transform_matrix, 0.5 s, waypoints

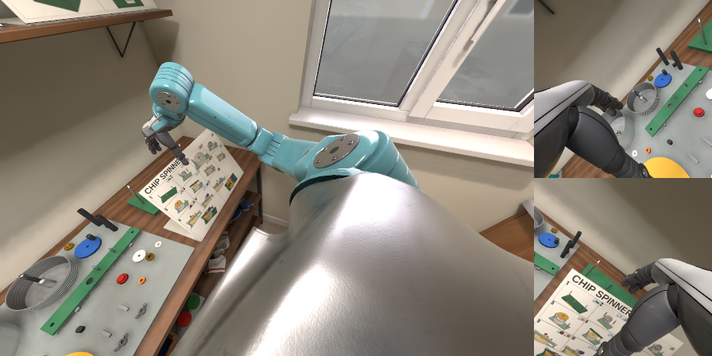R 489 -287 384, 0 0 -100, 100 0 0, 96, tips 15 -12 123, 24 105 124, 6 106 125. L 466 153 345, 0 0 -100, -100 0 0, 96, tips 15 12 123, 21 -106 124, 4 -106 125. Base. Head -62 47. Camera 57 -70 714, 32 -60 -73, -88 -47 0
right matrix: 0.000 1.000 0.001 0.489 1.000 0.000 -0.001 -0.287 -0.001 0.001 -1.000 0.384; gripper: 0.096; thumb: 0.015 -0.012 0.123; index: 0.024 0.105 0.124; middle: 0.006 0.106 0.125
left matrix: 0.001 -1.000 0.000 0.466 -1.000 -0.001 0.000 0.153 0.000 0.000 -1.000 0.345; gripper: 0.096; thumb: 0.015 0.012 0.123; index: 0.021 -0.106 0.124; middle: 0.004 -0.106 0.125
base: 0.000 0.000 0.000
head: -1.081 0.825

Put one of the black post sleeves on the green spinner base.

right matrix: -0.001 1.000 0.000 0.489 1.000 0.001 0.000 -0.287 0.000 0.000 -1.000 0.384
left matrix: 0.001 -1.000 -0.001 0.466 -1.000 -0.001 0.000 0.153 0.000 0.001 -1.000 0.345
base: 0.012 -0.029 0.198
head: -1.072 0.826
